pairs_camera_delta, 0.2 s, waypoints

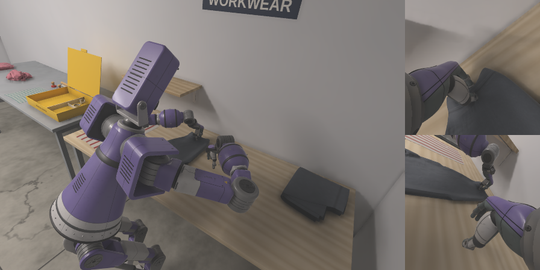R 49 144 1148, -7 84 53, -24 -53 81, 60, tips 15 9 124, 21 84 126, 4 84 125, -13 85 122. L -29 24 1486, -9 86 51, -60 36 -72, 3, tips 14 -35 124, 20 -53 125, 4 -53 126, -13 -49 122. Base. Camera 1639, 7 -84 -53

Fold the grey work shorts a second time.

R: position x=+0 y=+0 z=+0 grip=+1 thumb thumb_x=+0 thumb_y=+0 thumb_z=+0 index index_x=+0 index_y=+0 index_z=+0 middle middle_x=+0 middle_y=+0 middle_z=+0 ring ring_x=+0 ring_y=+0 ring_z=+0 | L: position x=-5 y=-13 z=-21 rotation rx=+0.2 ry=+0.1 rz=-0.2 grip=-3 thumb thumb_x=+5 thumb_y=-31 thumb_z=-14 index index_x=-1 index_y=+19 index_z=-8 middle middle_x=+1 middle_y=+10 middle_z=-5 ring ring_x=+0 ring_y=+1 ring_z=+0 | base forward=+0 left=+0 turn_left=+0.0
